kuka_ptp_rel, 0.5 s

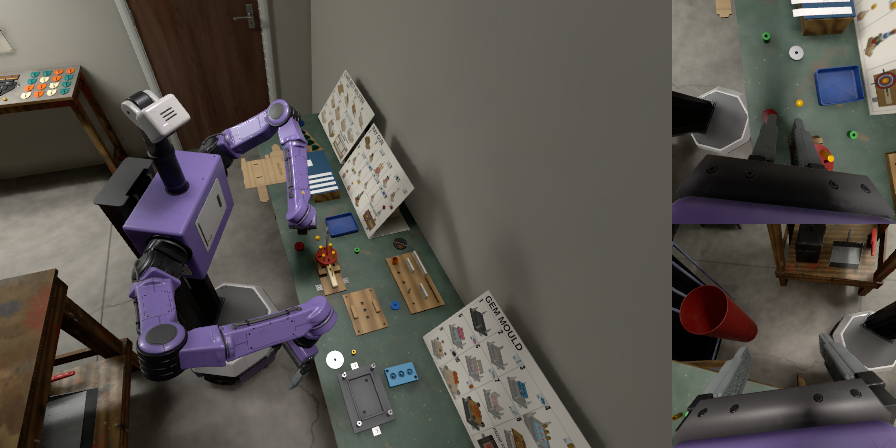R joints 131 55 43 98 -22 -141 41, 433 -407 205, -40 -40 -83, -70 72 0, 94. L joints 125 15 57 108 -30 -109 28, 405 108 167, -5 46 -89, 99 11 0, 22. Torso joints 730. Base. Camera 567 -677 1171, -4 63 -78, 99 11 4

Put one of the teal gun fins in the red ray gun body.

R: PTP_REL {A1 0.11, A2 -0.09, A3 -0.04, A4 0.00, A5 0.17, A6 -0.09, A7 0.09}
L: PTP_REL {A1 1.85, A2 29.35, A3 -3.76, A4 15.01, A5 -16.78, A6 -0.82, A7 -16.92}
